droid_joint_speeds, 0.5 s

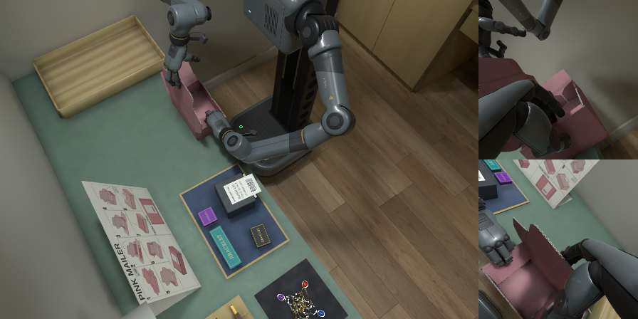R joints 60 46 -52 129 66 -101 73, 447 -23 1033, -33 -7 -94, 92 19 -34, 96, tips 17 -13 122, 29 106 124, 6 107 124, -13 40 67. L joints 25 66 -61 95 -31 48 67, 427 109 845, 0 -51 -86, 1 86 -51, 27, tips 17 -25 123, 25 -68 125, 6 -69 125, -13 -40 66. Torso joints 666. Base. Camera 778 801 2063, -25 -37 -90, -82 57 -1

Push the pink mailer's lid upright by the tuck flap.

[-0.49, 0.51, 0.22, 0.16, -0.29, 0.66, -0.58, 0.21, 0.000, 0.038, 0.004, 0.000, 0.005, 0.000, 0.000, -0.041, 0.000, 0.000, 0.000, 0.000, 0.00, 0.00, 0.00, 0.00, 0.00, 0.00, 0.00, 0.74, 0.000, 0.000, 0.000, 0.000, 0.001, -0.002, 0.000, 0.000, 0.000, 0.000, 0.000, 0.000, 0.000, 0.000, 0.000, 0.000]
